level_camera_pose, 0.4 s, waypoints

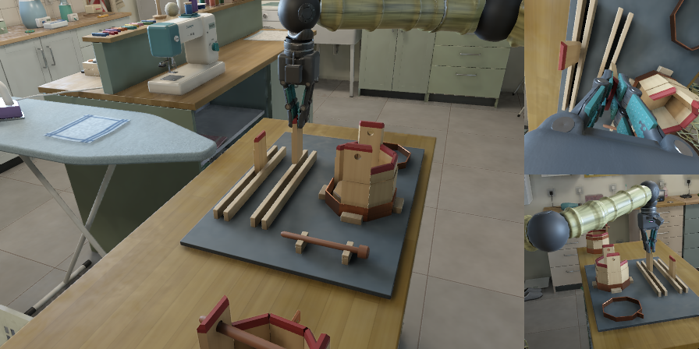R 67 349 904, -1 100 0, 94 1 -35, 9. Camera 532, -2 48 88, 100 5 0
R517587476499600500594501465009

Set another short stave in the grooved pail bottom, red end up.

R528588456499600500599501513000
